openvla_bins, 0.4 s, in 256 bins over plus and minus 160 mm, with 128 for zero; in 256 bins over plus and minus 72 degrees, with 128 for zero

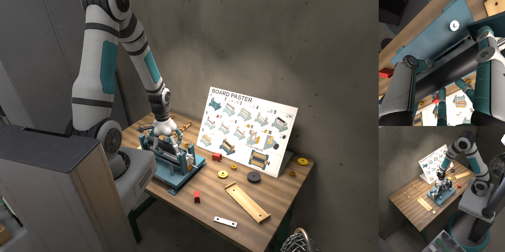R -96 91 1167, 8 82 56, 61 -49 62, 61, tips 0 -37 146, 100 -33 139, 22 32 145, -22 32 146, -94 -32 142. Base. Camera 841, -9 -83 -56

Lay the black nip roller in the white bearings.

130 82 98 128 128 128 98 128 128 128 128 128 128 128 128 128 128 128 128 128 128 128 128 128 128
